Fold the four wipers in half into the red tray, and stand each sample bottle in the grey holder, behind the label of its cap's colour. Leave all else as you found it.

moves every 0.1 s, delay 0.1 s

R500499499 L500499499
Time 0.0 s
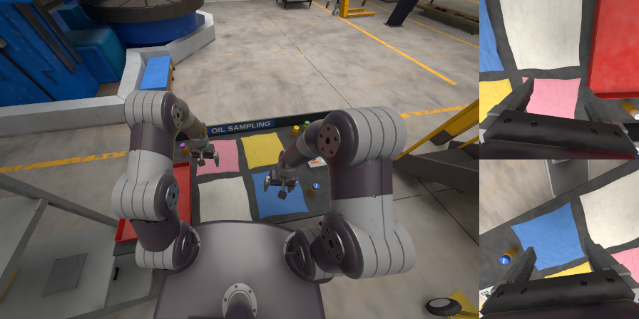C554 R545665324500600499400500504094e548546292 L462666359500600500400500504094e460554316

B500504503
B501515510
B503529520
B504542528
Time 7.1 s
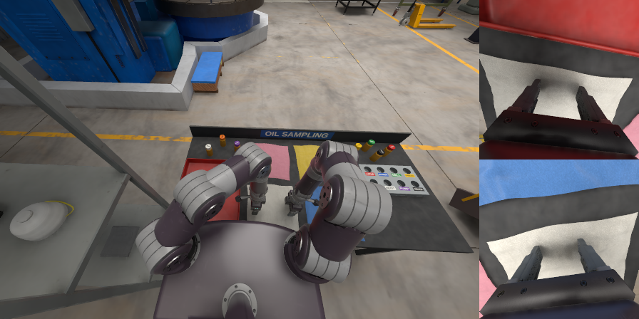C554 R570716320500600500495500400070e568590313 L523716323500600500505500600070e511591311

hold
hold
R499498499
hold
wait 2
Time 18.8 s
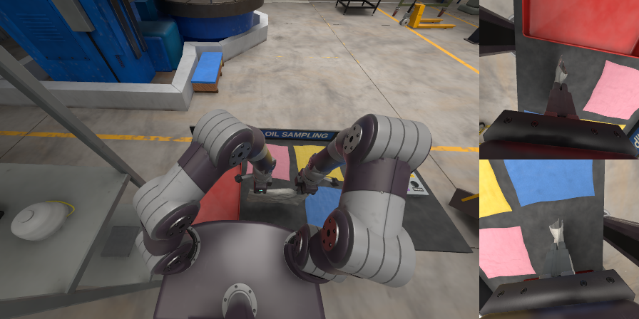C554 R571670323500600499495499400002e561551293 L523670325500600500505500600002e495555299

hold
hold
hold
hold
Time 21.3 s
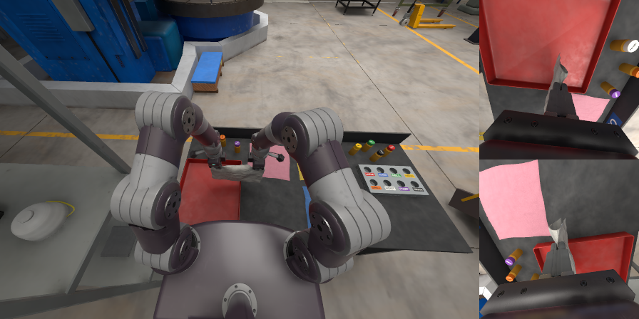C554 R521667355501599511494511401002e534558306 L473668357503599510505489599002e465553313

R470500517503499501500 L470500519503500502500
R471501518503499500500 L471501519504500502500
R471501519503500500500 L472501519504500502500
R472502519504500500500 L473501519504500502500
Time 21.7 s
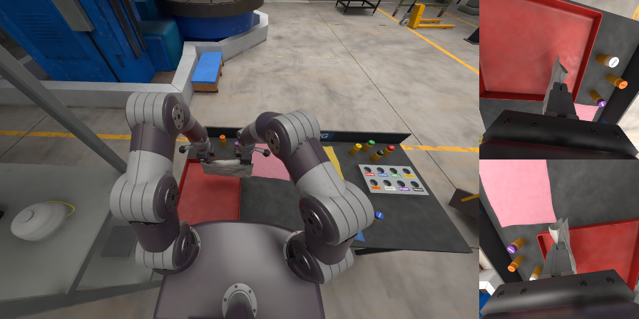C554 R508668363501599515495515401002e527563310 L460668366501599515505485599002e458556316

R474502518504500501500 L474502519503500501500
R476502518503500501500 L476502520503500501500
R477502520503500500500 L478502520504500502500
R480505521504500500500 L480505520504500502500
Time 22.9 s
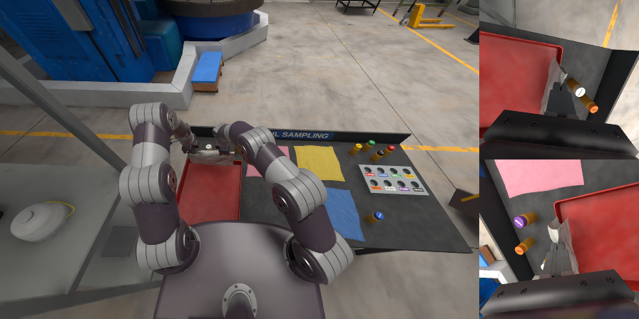C554 R486678385502597526495526404002e515584319 L438679388496596526507474596002e448570327

hold
hold
hold
L502499499
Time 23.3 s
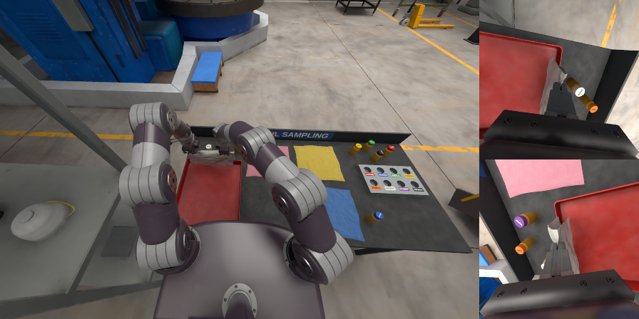C554 R486678385502596526495526404002e515584320 L438679388496596526507474596002e448570328

R502499499 L503498499
R503499499
hold
R501499499
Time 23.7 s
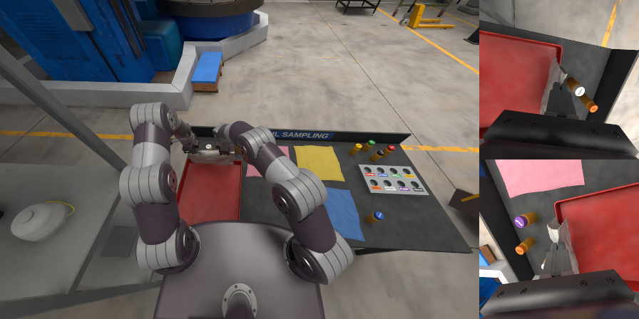C554 R486678385502596526495526404002e515584320 L439678388496596526507474596002e448570328

hold
hold
L501499499
hold
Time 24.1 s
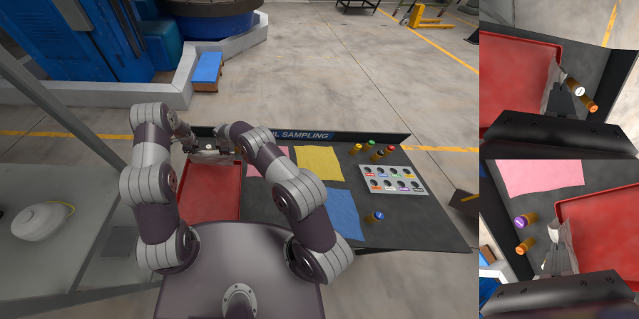C554 R486678385502596526495526404002e515584320 L439679388496596526507474596002e448570328

hold
hold
hold
hold
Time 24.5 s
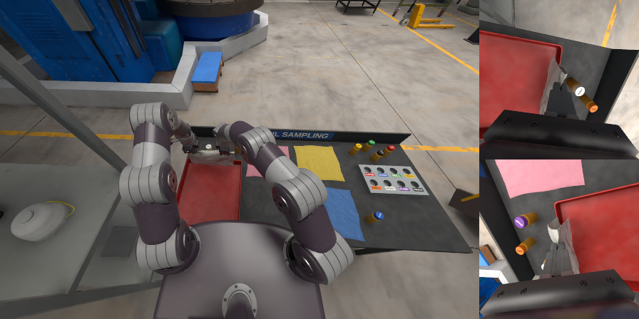C554 R486678385502596526495526404002e515584320 L439679388496596526507474596002e448570328

hold
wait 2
R501502498 L501502498
R501506496 L501506496
R500510494 L500510494
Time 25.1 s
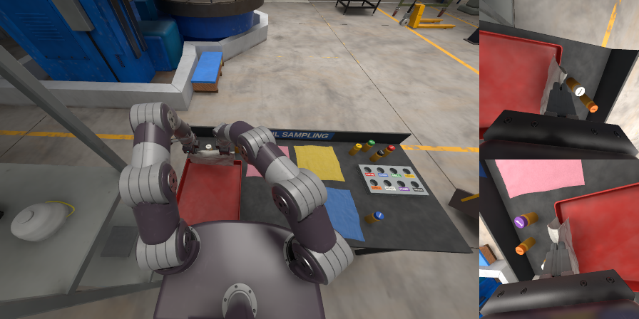C554 R486679385502597526495526404002e515585320 L439680387496596526507474596002e448571328

R500513493 L500511493
R500513492 L500512491
R501513491 L501512490
R501512489 L501512488501500501500
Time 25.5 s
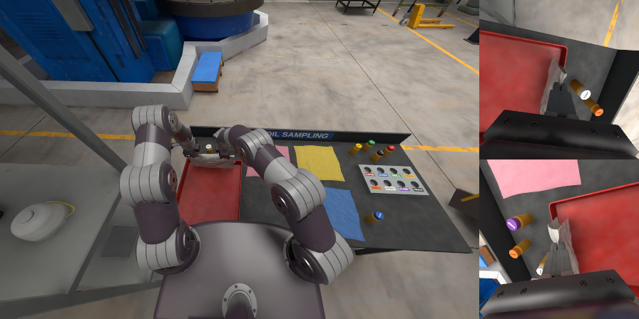C554 R486685382502596526495526404002e514587320 L438685384496596526507474596002e448574329

R501512487501500500500 L500511488502500501500
R500511487502499500500 L500511487
R499510487502499500500 L500510487502500500500
R500510487502500500500 L500510486503500501500
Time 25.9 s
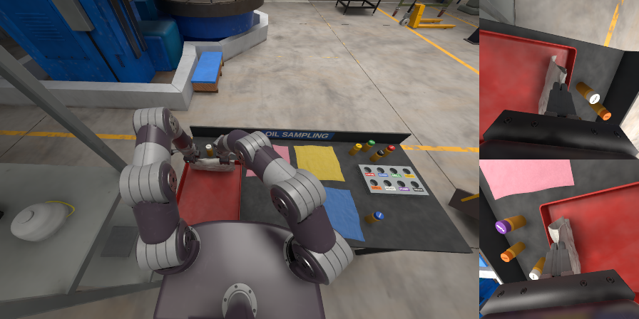C554 R485690377502596528496528404002e512588318 L438691380495596528507472596002e447575329

R500510487503500500500 L499510487503500501500
R500510486 L500510486502500501500
R500510486502500500500 L500510486502500501500
R501510486502500500500 L500510486503500501500
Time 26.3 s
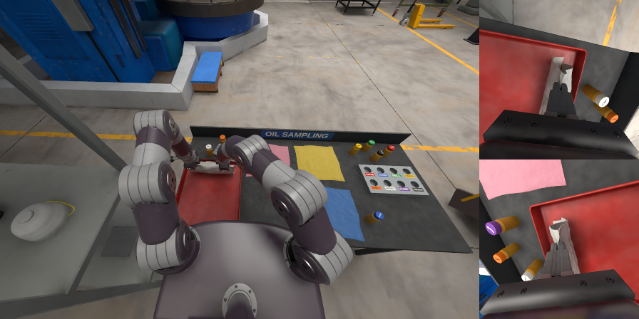C554 R485695372502595531496531405002e511590315 L438696374494595531507469595002e447577329

R501510486503500500500 L500509487
R500511486 L500509487502500501500
R500510487502500500500 L500510486503500501500
R500510487502500500500 L500510487503501501500
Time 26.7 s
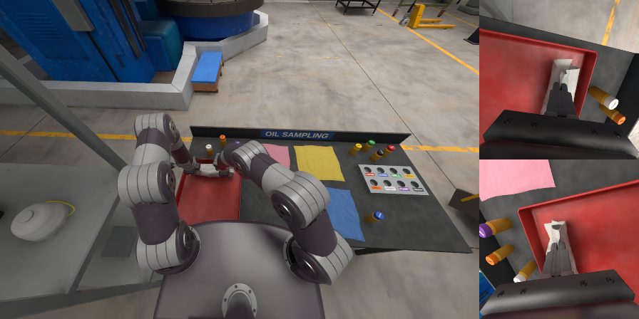C554 R485701366502594534496535406002e510592312 L438701368493593536508465593002e446580329

R500511487503500500500 L500511487502501501500
R500510488 L500511487502500501500
R500510487502500500500 L500510487502500501500
R500511487502500500500 L500510488503500501500
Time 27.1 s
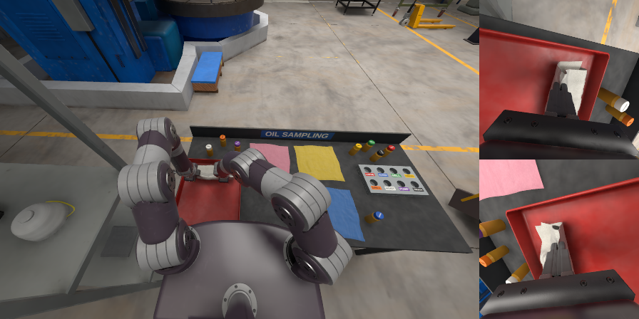C554 R485705361502593537496537407002e510596308 L437706364492592538509463592002e445585329

R501511487502500500500 L500510487
R501510487502500500500 L500510486502500501500
R500509487502500501500 L500510486502500501500
R500509487502500501500 L500509487502500501500
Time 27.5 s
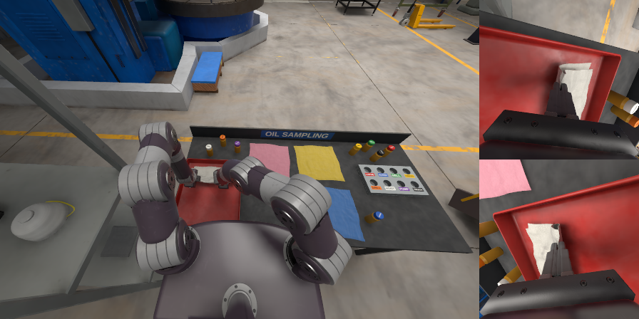C554 R485711355502592540495540409002e510601303 L437711358491591541509460591002e444590329

R500509488502500500500 L500508488502500501500
R500507490 L500506490
R500505492 L500505493501501501500
R501502495 L501502496
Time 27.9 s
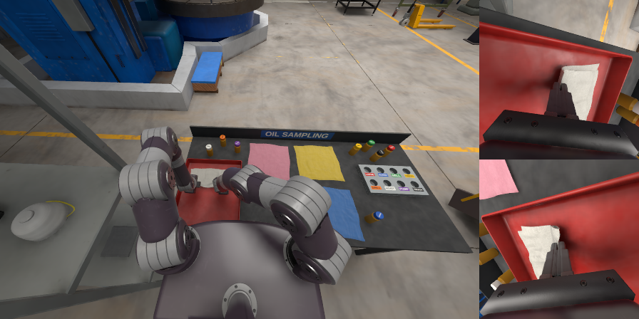C554 R484714351502591542495542409002e510604300 L437714354490590543510458590002e443593330

L501500498
hold
hold
R500499499501500500524 L501499499500500500524
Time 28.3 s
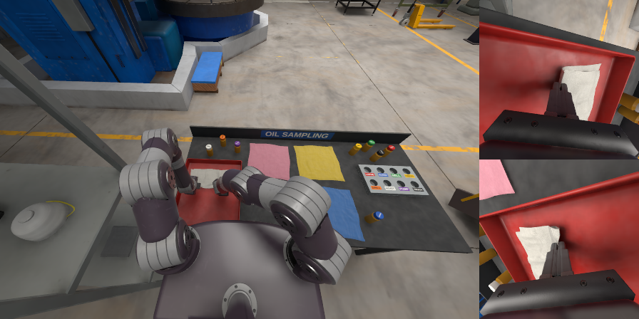C554 R484714351502591542495542409002e510604300 L437715354490590543511458590002e443594329

hold
R501499499
hold
hold
hold
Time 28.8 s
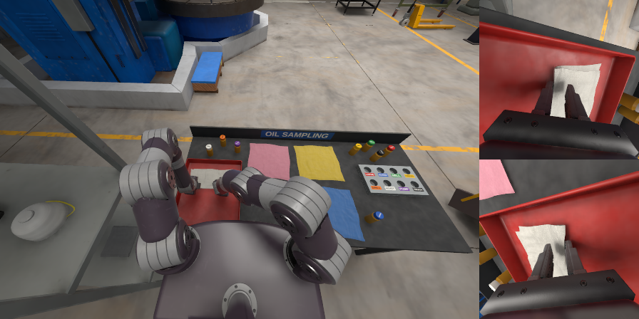C554 R484714351502591542496542410026e510604299 L437715354490590543511458590026e443594330

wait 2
R501497496 L500496495
R500494492 L500493491500499501500
R500490489 L500489489
R501487488 L500485489
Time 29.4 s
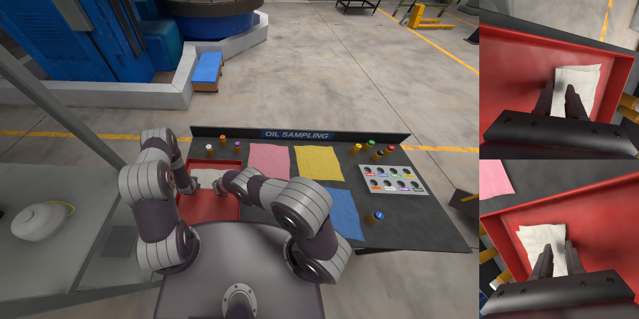C554 R484713349502591542496542410026e511602297 L437713351489590543510458590026e443591328

R501484490499501500500 L500483490499500500500
R500482493497501500500 L500483492498500500500
R500481494496500500500 L500482494496499500500
R501481495495500500500 L500481495495499499500
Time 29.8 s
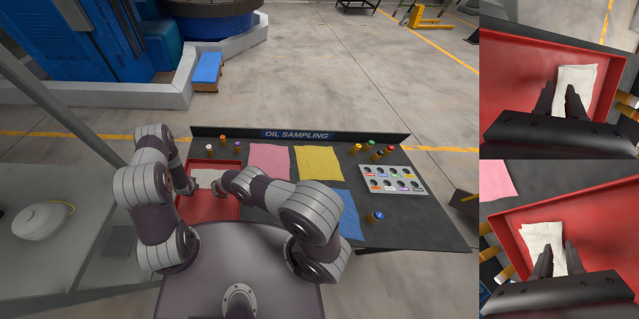C554 R484706345502592540495540409026e511594297 L436706348489591541510460591026e443583326

R501483496495500501500 L501483496495500499500
R501487497496500501500 L501487498496500499500
R501493499498500500500 L501492499
hold
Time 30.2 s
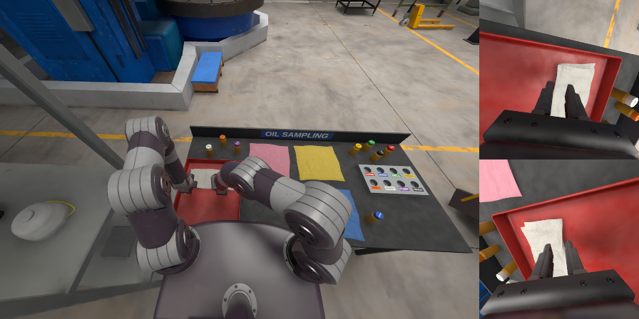C554 R484700344501594534495534406026e511587298 L436700347491593535509466594026e443577324

R501499499
hold
R501498499500500500540 L502498500500500500540
R507495502497500500540 L508494502497500498540
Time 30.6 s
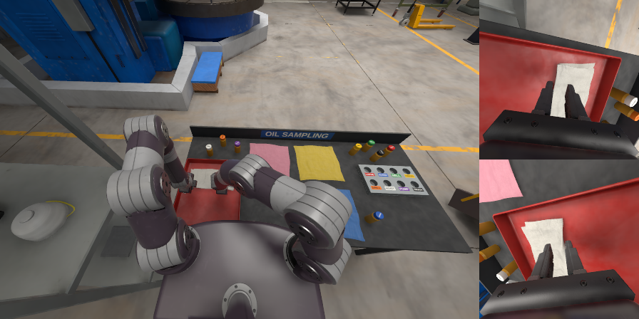C554 R484699344502594534495534406034e511587298 L437699347491593535509466594037e443576324

R513490506495500500536 L514490506495499497533
R521486510493500501500 L521487510492499496500
R526485512491500501500 L526485513490500495500
R530489514490500500500 L530488515490500496500
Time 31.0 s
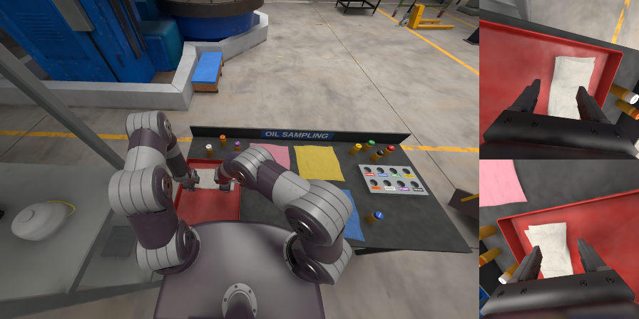C554 R490695348501597526495526404070e514579306 L443695350495596526507474596070e449571324

R532494516491500500500 L532493516491500497500
R533496517492500500500 L534496517491500497500
R534497517492500500500 L535496517492500498500
R535497517493499500500 L536497518493500499500
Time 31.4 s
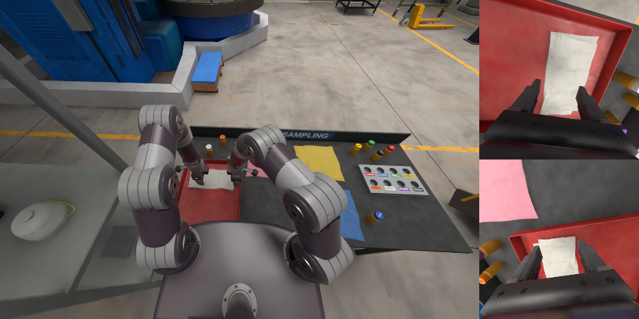C554 R504692354501599512494512401070e522576316 L456693357500599512506488599070e459570327

R535498518495499500500 L536498517494500499500
R534499518496500500500 L534498518496500499500
R534499519497500500500 L533499519497500500500
R533499520498500499500 L533499519498500500500
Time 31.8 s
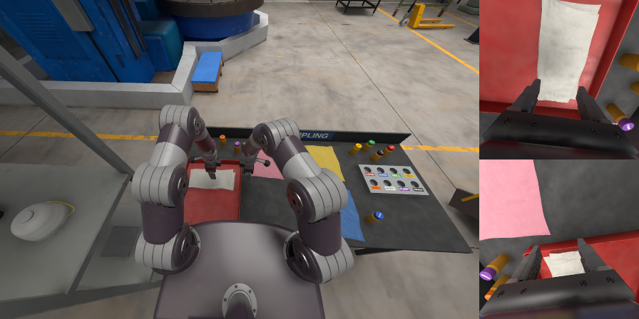C554 R520692364499600503495503400070e532578323 L473692367500600503505497600070e468575330

R533499520498500499500 L533499519499500499500
R533499519 L533499520499500499500
R533499519499500500500 L533499520499500500500
R531500518 L531500518499500500500
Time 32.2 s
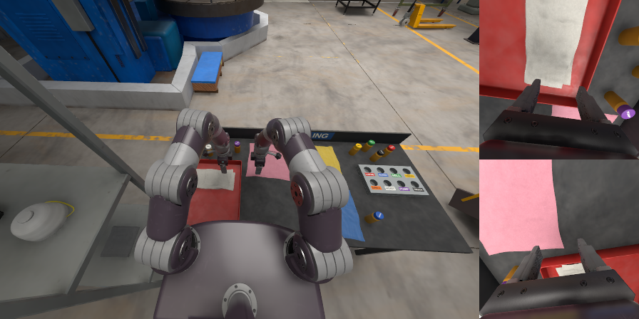C554 R534692373499600500495500400070e541581328 L487692376500600501505499600070e476581332

R528499518 L528500517
R523499515500500499500 L522499514
R517499510 L516499510
R508499505 L509499505
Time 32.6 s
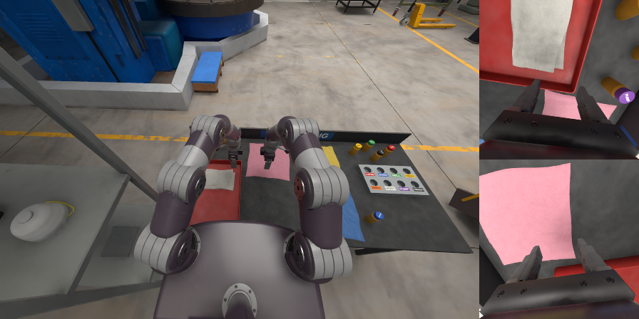C554 R544692379500600500495500400070e547585331 L497692382500600500505500600070e481587334

R502498501
hold
L499499499
hold
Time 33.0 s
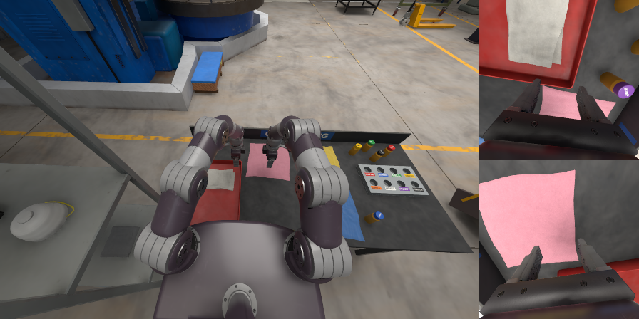C554 R545692380500600500495500400070e547585331 L498692383500600500505500600070e482587334

hold
L499499499
R498499498
L499499499
hold
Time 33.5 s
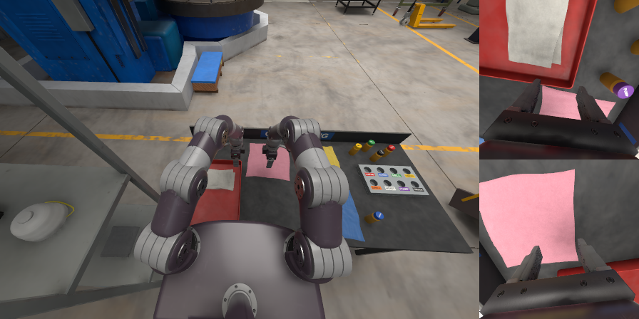C554 R544692380500600500495500400070e547585331 L497692383500600500505500600070e482587334

R500499499
hold
B502497500
B509488500
B519475500
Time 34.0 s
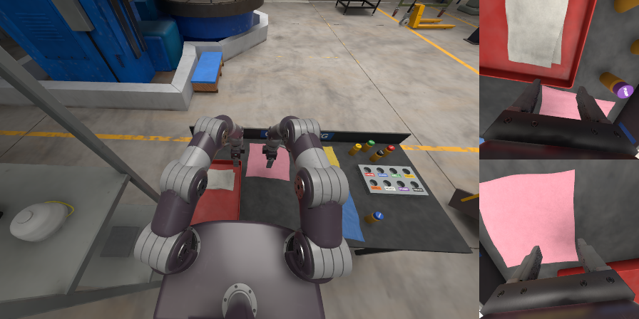C554 R545692380501600500495500400070e549585332 L498692383501600501505499600070e483587335

B527464500
B532458499
L503500501 B533457499
B531460500
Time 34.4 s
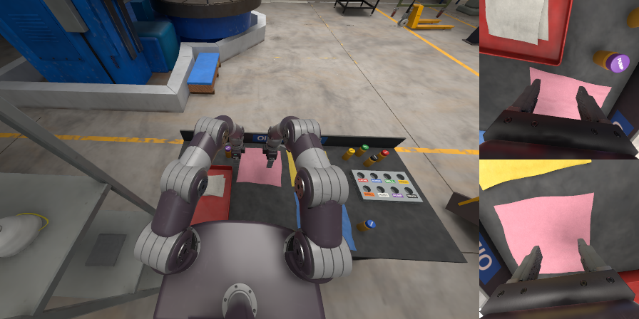C554 R544693380500600500495500400070e546585330 L497692383500600500505500600070e480588333

B525467500
B516478500
B507491500
hold
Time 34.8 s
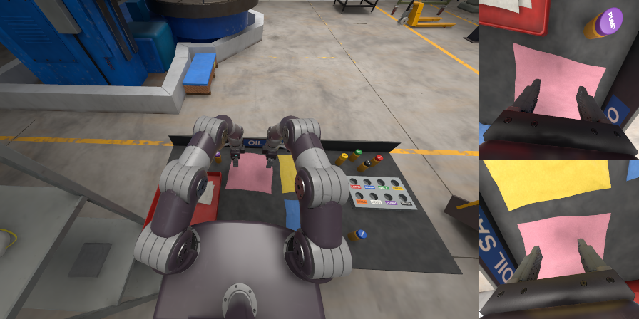C555 R543692379500600500495500400070e545585330 L496692382500600500505500600070e479587333

hold
hold
hold
hold
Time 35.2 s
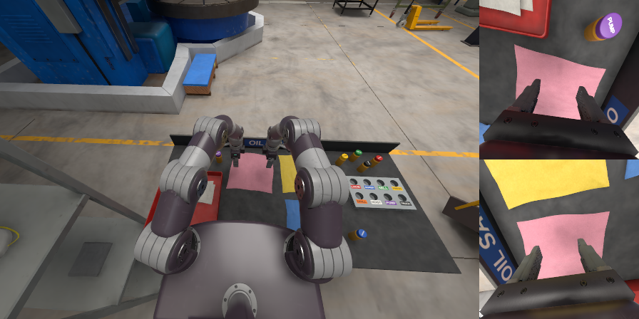C554 R545692380500600500495500400070e547585331 L497692383500600500505500600070e482587334

hold
hold
hold
hold
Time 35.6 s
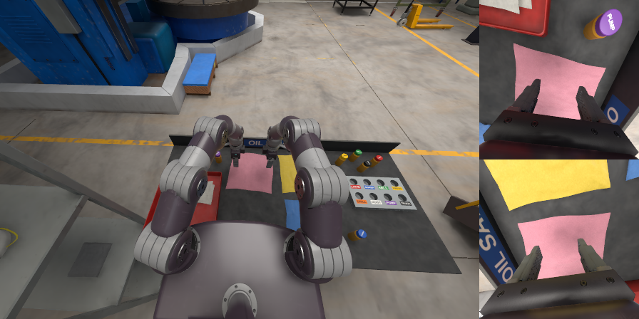C554 R545692380500600500495500400070e547585331 L497692383500600500505500600070e482587334

R500504498500501500492 L500504499500501500492
R500510497500502500500 L500510500500502500500
R499516495500503500500 L500516500500503500500
R499519494501504500500 L499520500500504500500
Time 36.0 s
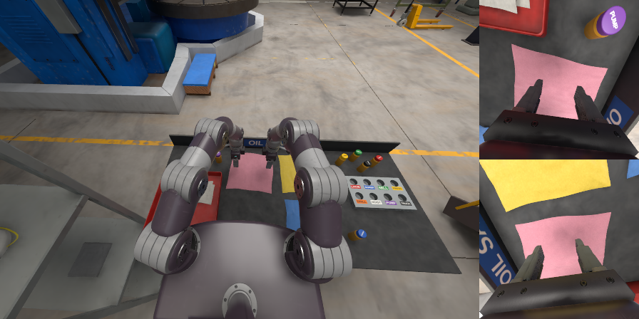C554 R544696379500600500492500400062e547588332 L497696383500600500508500600062e482591335

R499521494501504500500 L499522499500504500500
R499522495500503500500 L499522499501503500500
R500522496500502500500 L500522499501502500500
R500522497500502500500 L500522499500502500500
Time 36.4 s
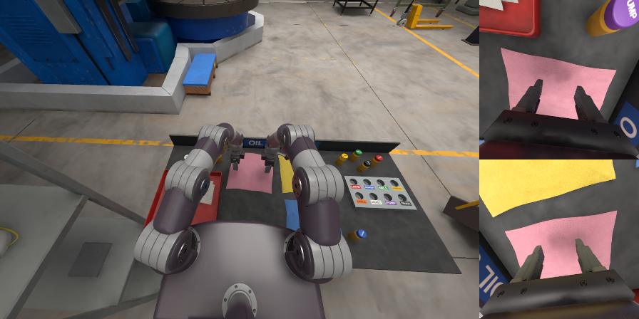C554 R544706377500600500487500401062e547595333 L497706383500600500513500599062e482599337

R500522498 L500522500
R500522498 L499521500
R500517498501500500500 L499517499
R499511499 L500512499
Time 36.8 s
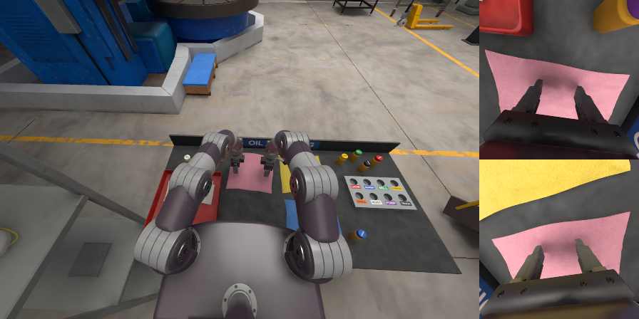C554 R544716376500600500486500401062e547603334 L497716383500600499514501599062e482608337

R499506499 L500505499
hold
R500499499
hold
L500500499
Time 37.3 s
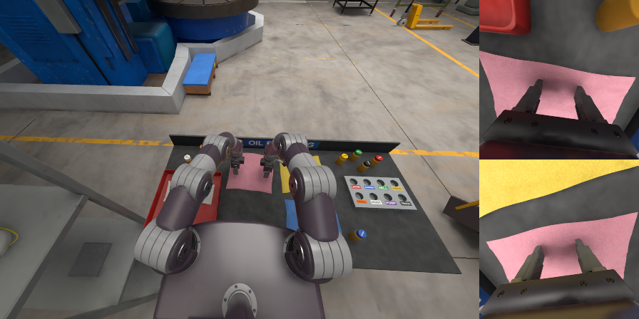C554 R544717377500600500486500401062e546604335 L497717383500600500514500599062e483609337

R500500499 L500501499
R500501499 L499501499
R500502499 L499501499
R500502499 L500502499
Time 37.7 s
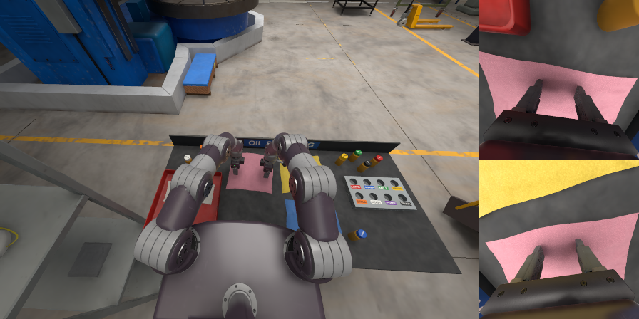C554 R544718376500600500486500401062e547605335 L497718383500600500514500599062e482610337

R499502499 L500502499
R499502499 L500502499
R500502499
R500502500
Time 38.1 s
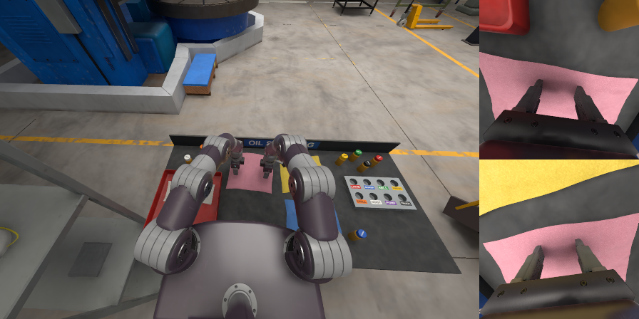C554 R544719377500600500486500401062e547606335 L497719384500600500514500599062e483611338

hold
R500502499
L500503499
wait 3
R500502499500500500500 L500502499
R500503499499500500500
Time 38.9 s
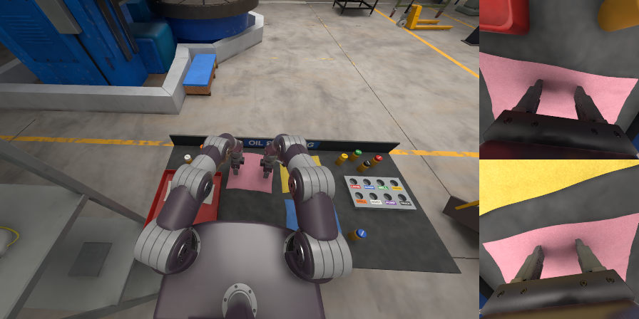C554 R544719377500600500486500401062e547607336 L497719384500600500514500599062e483611338

hold
R500502499
R500502499499500500500
hold
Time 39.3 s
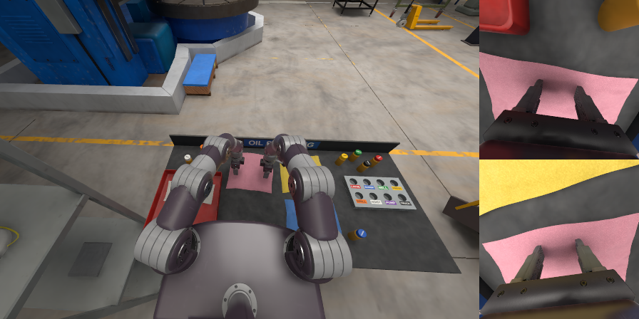C554 R544719377500600499486499401062e547607336 L497719384500600500514500599062e483611338

R500503499
hold
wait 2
R500502499500500500500
hold
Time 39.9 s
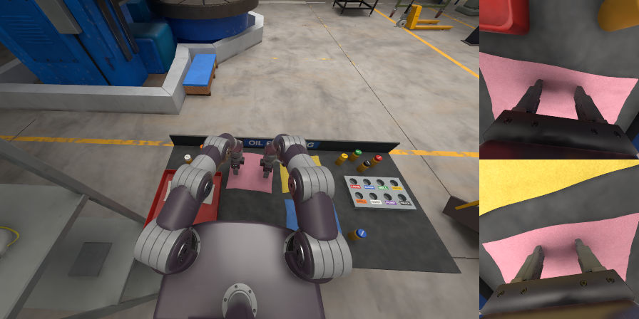C554 R544719377500600499486499401062e547607336 L497719384500600500514500599062e483611338

hold
hold
R500503499
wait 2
R500502499500500500491 L500502499500500500491
hold
R500502499500500500491 L500502498499500500491
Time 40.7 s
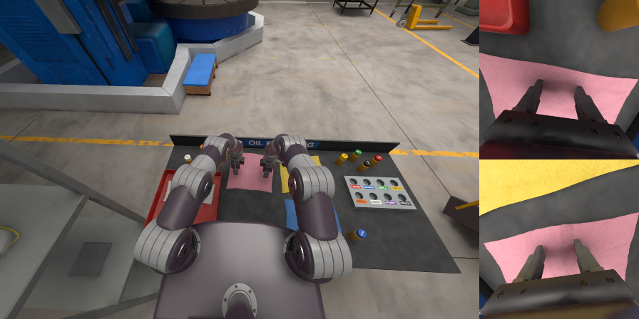C554 R544719377500600499486499401054e547607336 L497719384500600500513500599054e483611338

hold
R500502498500500500491 L499502498500501500491
hold
R500502498500500500491 L499503498500500500491
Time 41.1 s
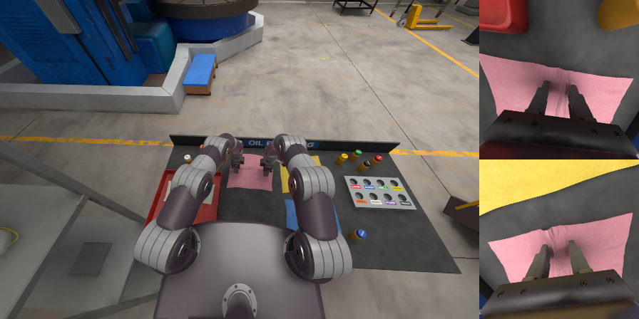C554 R544719377500600500486500401038e547606335 L497719384500600501514499599039e483611338

L499503498
R500502499500500500491 L499502498499500500491
hold
R500502499500500500491 L499503499500500500491
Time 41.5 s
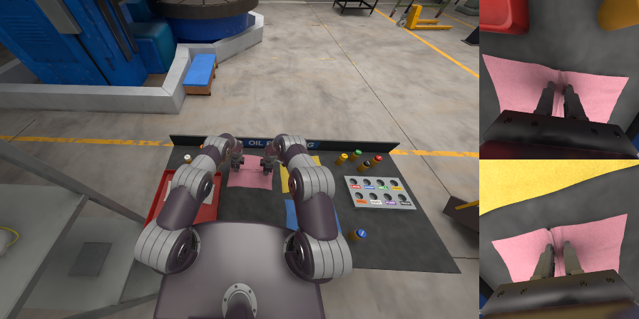C554 R544719377500600500486500401022e547606336 L497719384500600500514500599022e483611338

hold
R500502499500500500494 L499503498500500500493
L499502498
R501502499500500500497 L499502498500500500497
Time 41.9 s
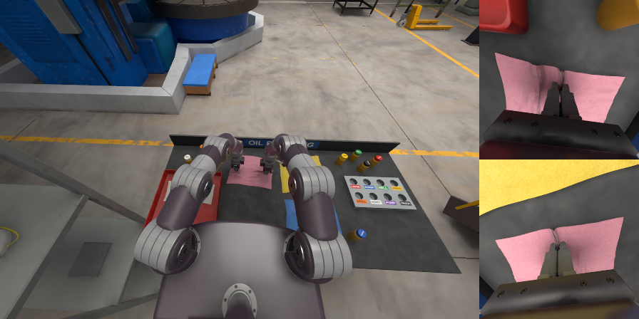C554 R544719377500600500486500401006e547607336 L497719384500600500514499599008e483611338

L499503498
L499503498499500500497
hold
R501502499499500500497
